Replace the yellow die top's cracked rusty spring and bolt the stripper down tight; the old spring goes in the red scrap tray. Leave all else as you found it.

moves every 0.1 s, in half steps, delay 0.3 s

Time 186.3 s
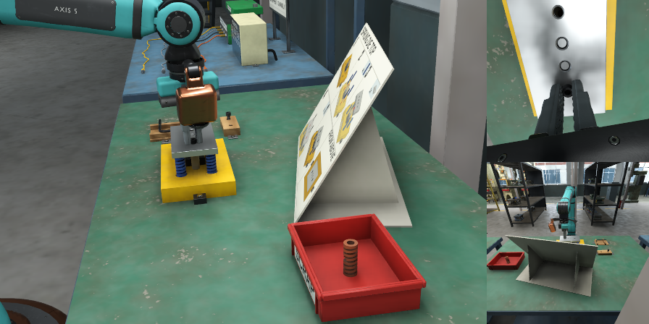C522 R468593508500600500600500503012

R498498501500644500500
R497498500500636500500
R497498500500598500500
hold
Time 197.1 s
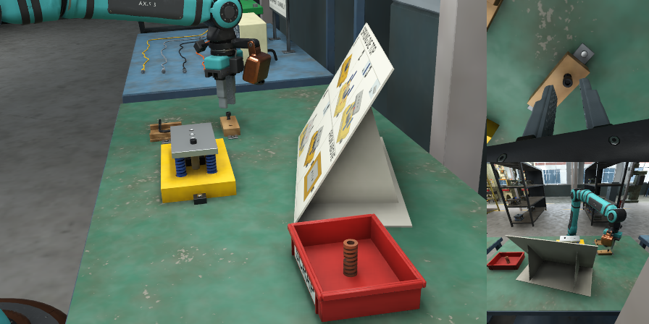C522 R484600592500600500551500586028

hold
R499498498
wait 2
R499516498
R499534498
R499542498
R499536498
hold
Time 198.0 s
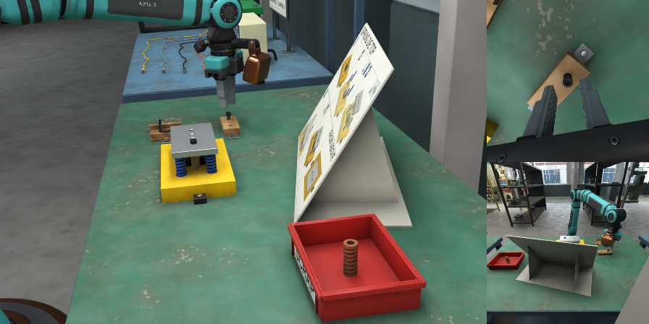C522 R484602592500600500551500586028

R499508498
hold
R497498499500500500472
hold
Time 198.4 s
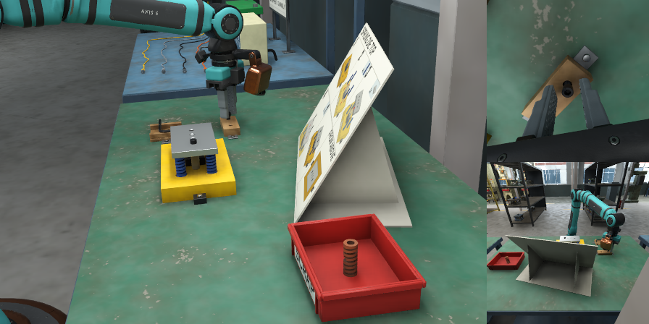C522 R484608592500600500551500586028

hold
hold
hold
hold
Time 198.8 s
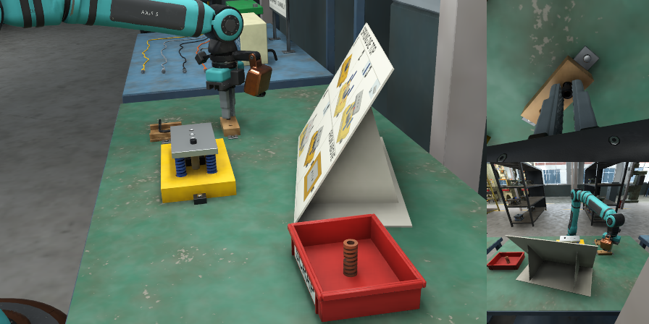C522 R484608592500600500551500586012

R499478498500498500500
R499458498500494500500
R498436497500482500500
R496426493500468500500
R495420487500458500500
R493420477500452500500
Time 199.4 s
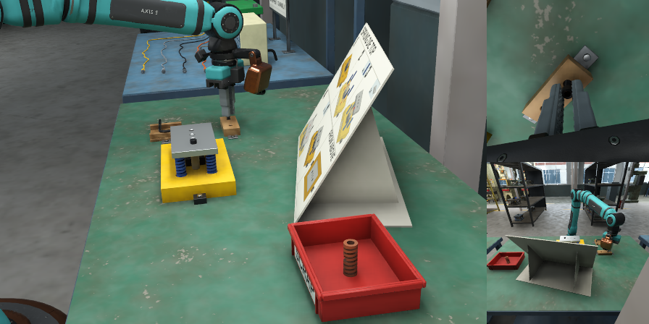C522 R484604592500600500549500587012

R489426463500452500500
R485434452500452500500
R481444441500452500500
R480456432500452500500
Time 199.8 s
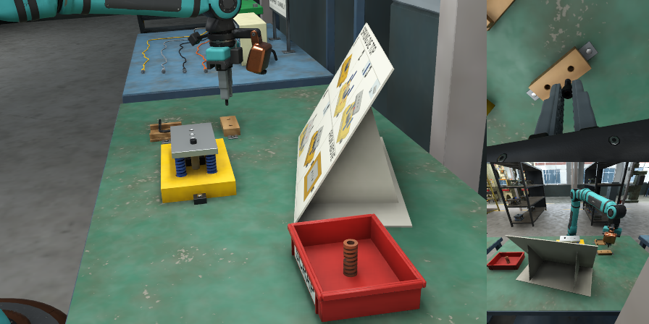C522 R483592589500600500527500596012

R478470426500452500500
R476480423500452500500
R477488421500452500500
R476492421500452500500
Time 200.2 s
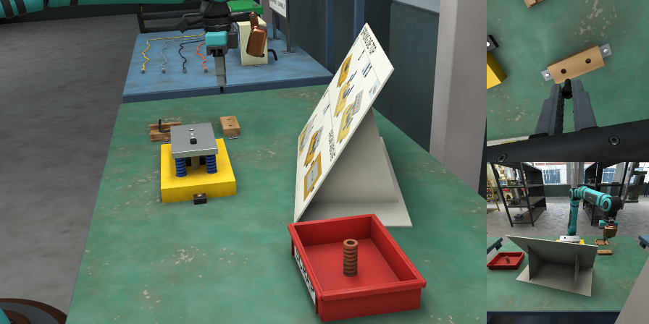C522 R480583580500600500500500600012

R476496418498452500500
R475496419498452500500
R474498420498452499500
R474498420500454500500
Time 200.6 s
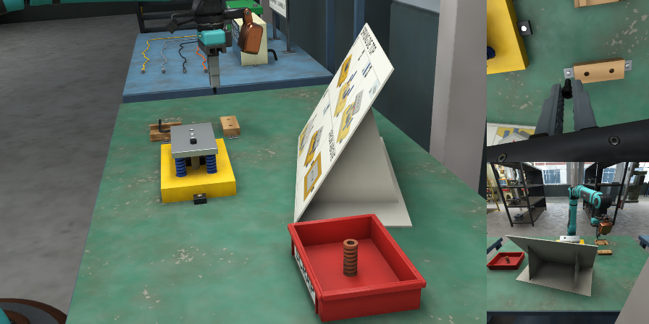C522 R477581567500600501472500596012

R475498419500454500500
R477498420500452500500
R477498419499452502500
R476500420499452502500
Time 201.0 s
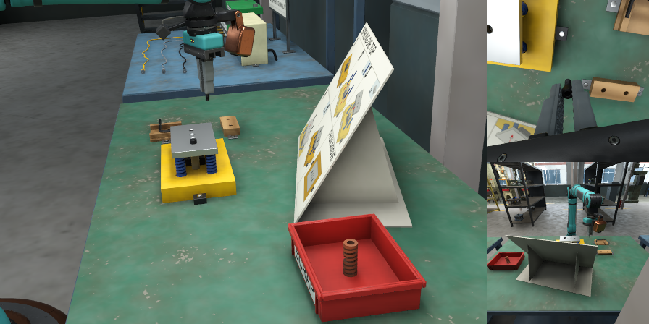C522 R473581553500600500447500585012

R475504421497452500500
R475508422499452499500
R478518433499456498500
R483526446500462500500
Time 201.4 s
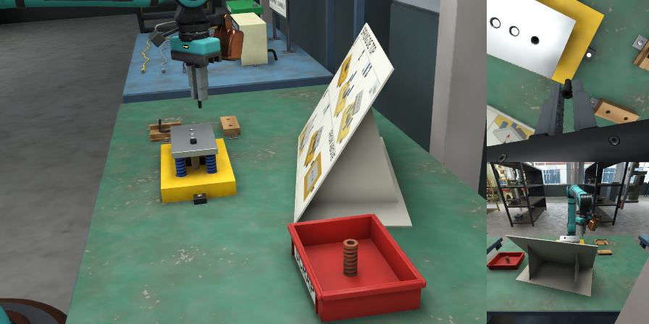C522 R470581540500600500426499567012

R490524469500474500500
R496514484
hold
hold
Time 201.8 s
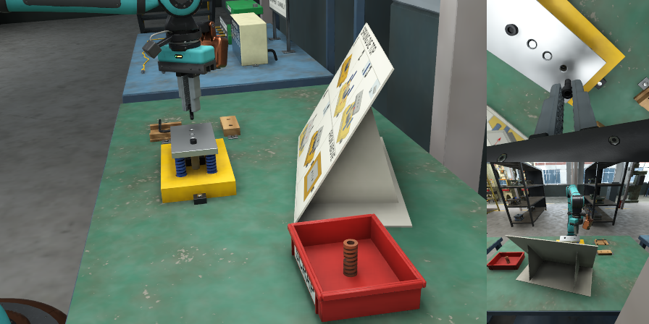C522 R466585529500600500411500546012

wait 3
R496498502
hold
hold
R496508502
R498520501
R498528501
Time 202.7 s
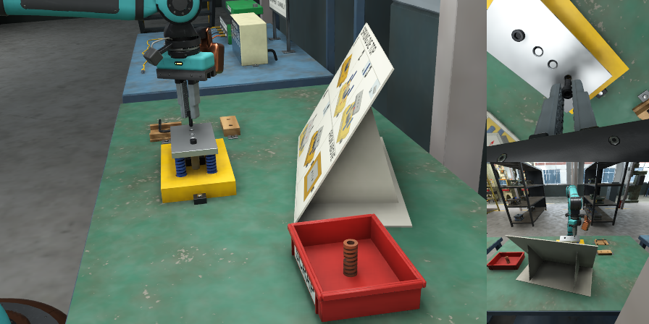C522 R466586528500600500410500543012

R498530501
R498524501
R496520500
hold
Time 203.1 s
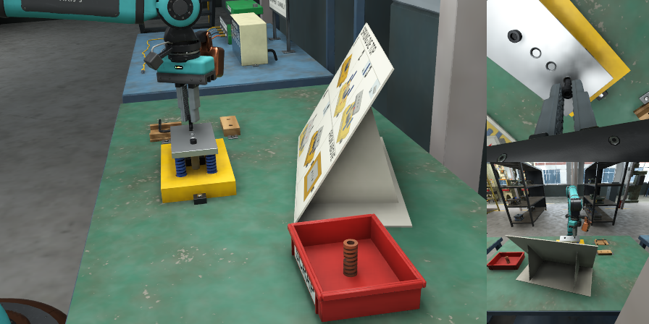C522 R466590528500600500410500543012

hold
hold
R497500499500542500500
R497500499500586500500
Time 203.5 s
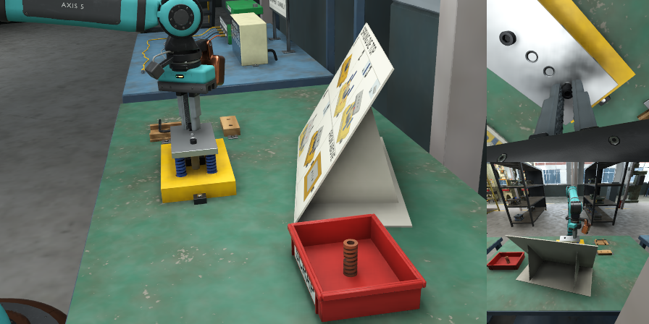C522 R466593528500600500410500543012

R497500499500622500500
R496500498500634500500
R496500499500636500500
R496500500500636500500
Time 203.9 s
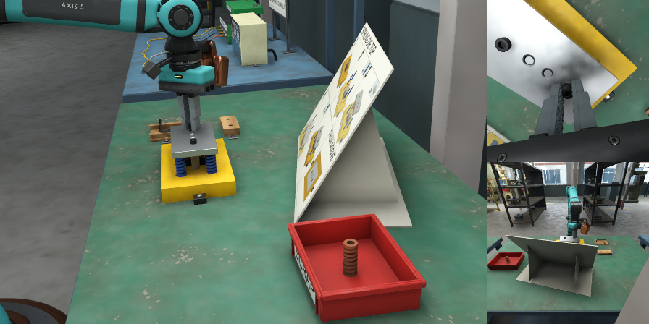C522 R466593528500600500425500566012

R496500500500636500500
R496500499500636502500
R496500500500636502500
R496500501500636502500
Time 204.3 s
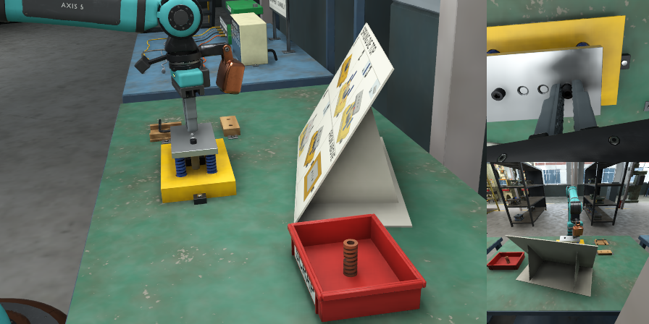C522 R466593528501600500492500600012

R496500500500636500500
R496500501500636500500
R496500501500636500500
R496500502500636500500
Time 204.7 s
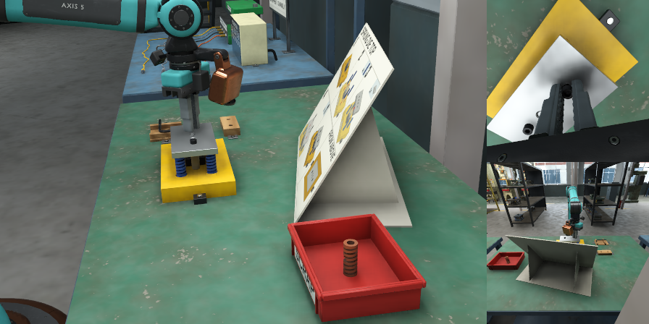C522 R466593528500600500565500576012

R497500501500636500500
R498500502500634500500
R498500502502634502500
R498500502502636502500
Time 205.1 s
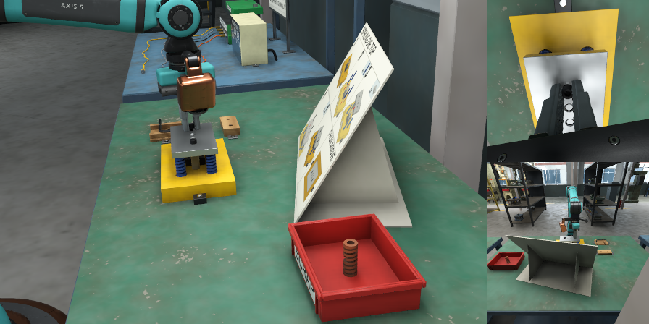C522 R466593528501600500600499509012

R498500501502636499500
R498500501500630500500
R499500501500592500500
R499500502500550500500
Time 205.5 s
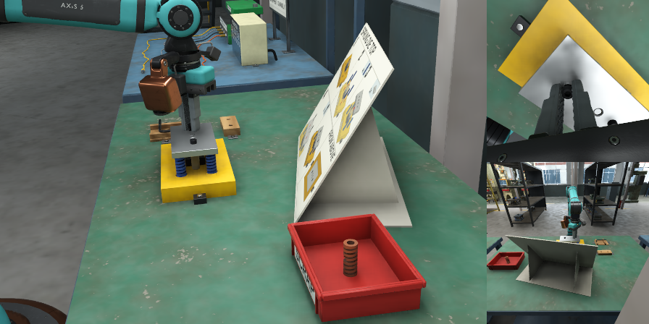C522 R466593528500600500577500437012

hold
hold
hold
R497500501500456500510
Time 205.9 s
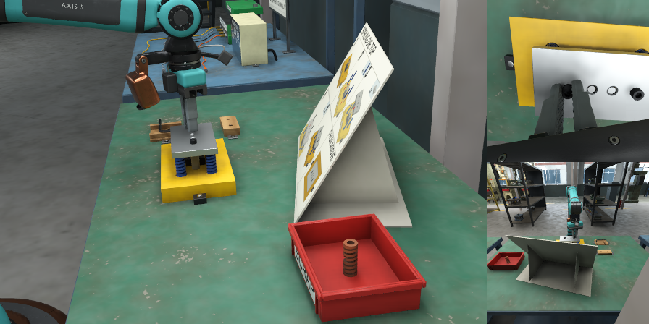C522 R466593528500600499538499407012

R497500501500408500507
R497498501500370500500
R498498499500358500500
R499498499500356500500
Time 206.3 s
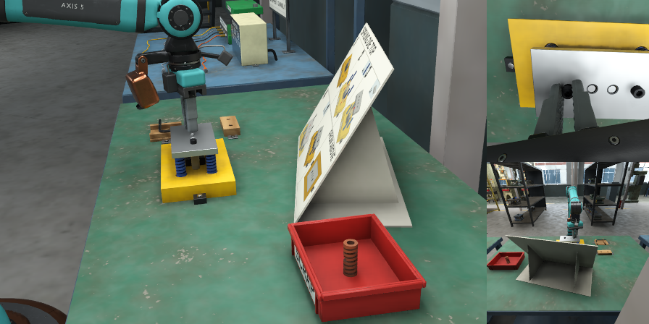C522 R466593528500600500547500412022

R497498499500356500500
R498498501500356500500
R498498500500356500500
R498496500500356500500
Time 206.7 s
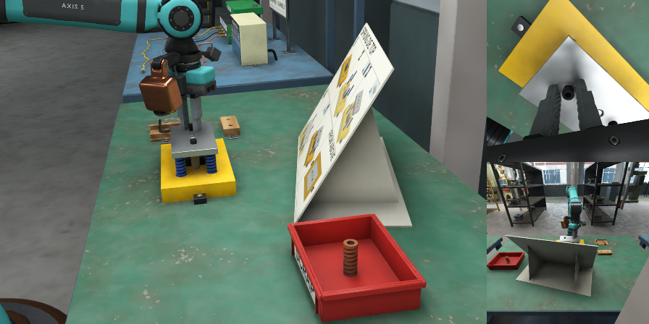C522 R466593528500600500596500473019

R498496500500356500500
R497496501501356498500
R497498500501356498500
R497498500502356499500
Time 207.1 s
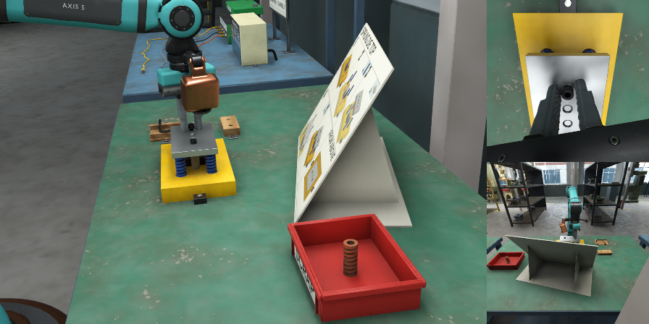C522 R466593528499600500585501553019

R497498499500356500500
R498496501500356500500
R498496500500356500500
R498496500500356500500
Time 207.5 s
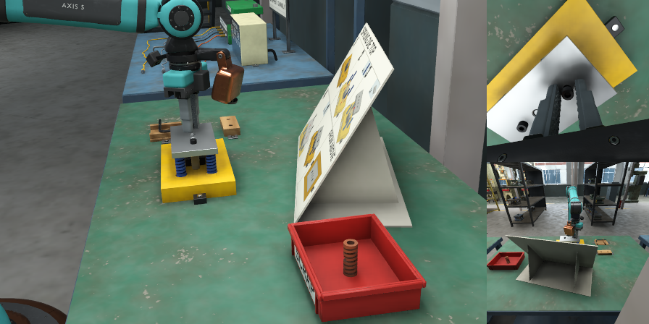C522 R466593528500600500518500598019

R498498499500356500500
R497498501500356500500
R497498500500356500500
R497496500500356500500
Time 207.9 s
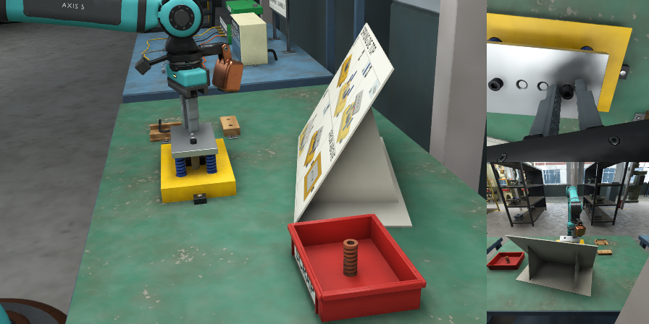C522 R466593528500600500439500580019

R497496499500356500500
R498496500500356502500
R498498500500356502500
R498498500500356500500
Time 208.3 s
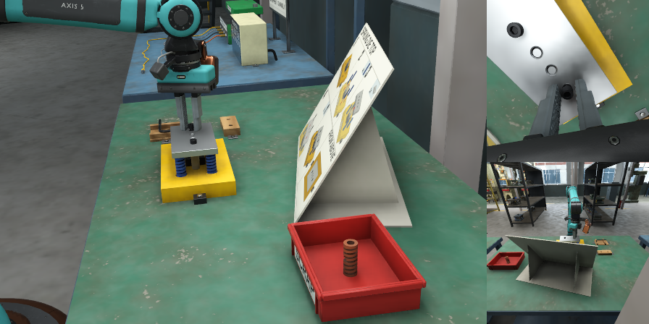C522 R466593528500600499400500509019

R498498499500356500500
R497496500500356500500
R498496501500362500500
R498496501500402500500
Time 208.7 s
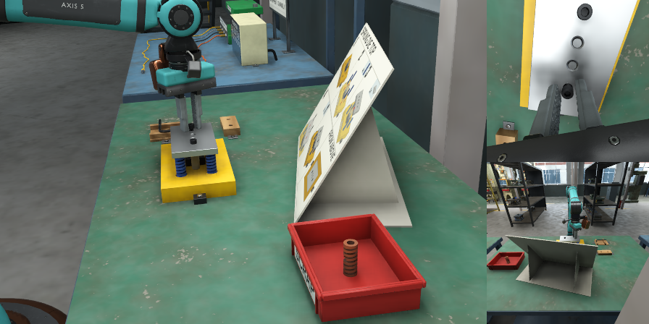C522 R466593528500600500426500432019

R498498501500446500500
hold
hold
hold
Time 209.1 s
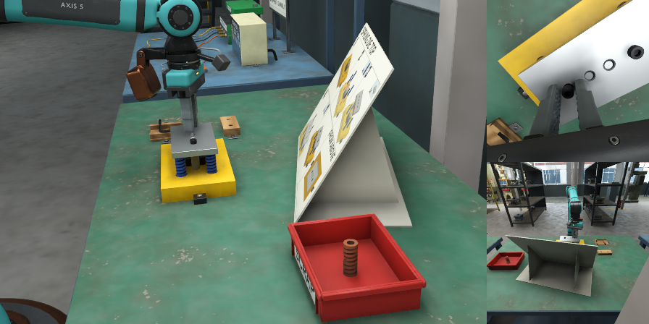C522 R466593528500600500489500401019

hold
R498498500500548500481
R498498500500594500500
R498498500500632500500
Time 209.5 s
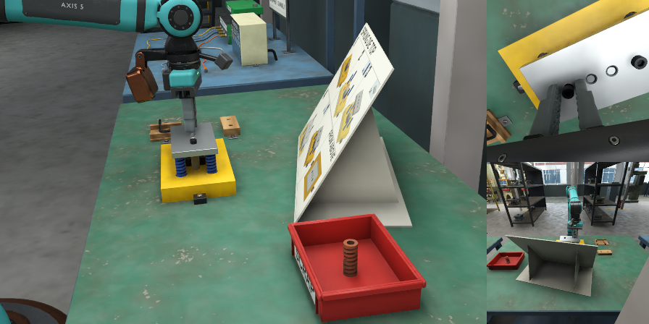C522 R466593528500600500493500400019

R498498501500642500500
R497498499500644500500
R497498500500644500500
R497498500500644500500
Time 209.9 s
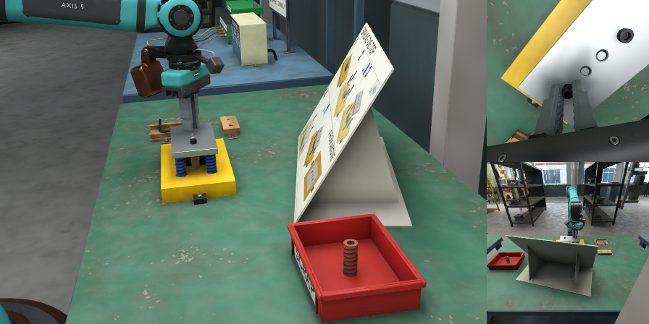C522 R466593528500600500437500423013

R497498501500644500500
R498498499501644498500
R498498500500644498500
R498498500500644498500
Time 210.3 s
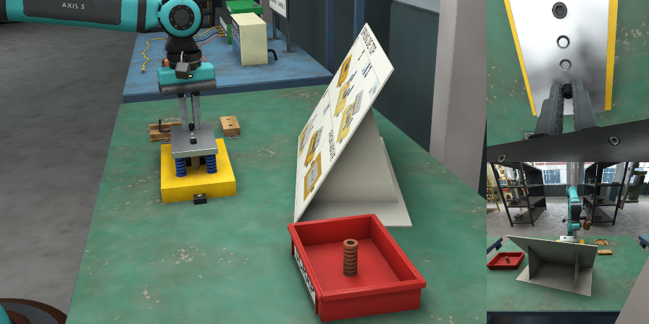C522 R466593528500600500400500495012

R497498499500644500500
R497498499500644500500
R497498500500644500500
R497498501498644499500
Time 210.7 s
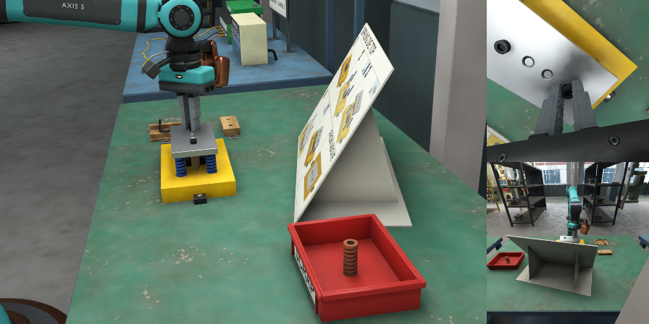C522 R466593528500600500429500570012

R496498500498644499500
R496498499500644500500
R496498500500644500500
R496498501500644500500
